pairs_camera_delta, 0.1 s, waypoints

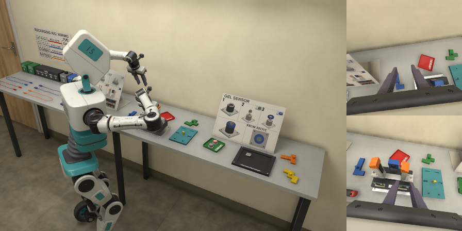R -122 -4 2001, 26 47 84, 88 26 -41, 37. L -223 -233 2152, 19 58 79, 88 26 -40, 49. Base. Camera 1178, 2 -86 -51

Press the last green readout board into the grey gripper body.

R: position x=-1 y=+14 z=+15 rotation rx=+0.7 ry=-0.8 rz=-0.1 grip=-10 | L: position x=+0 y=+0 z=-1 rotation rx=-0.3 ry=-0.1 rz=+0.2 | base forward=+0 left=+0 turn_left=+0.0
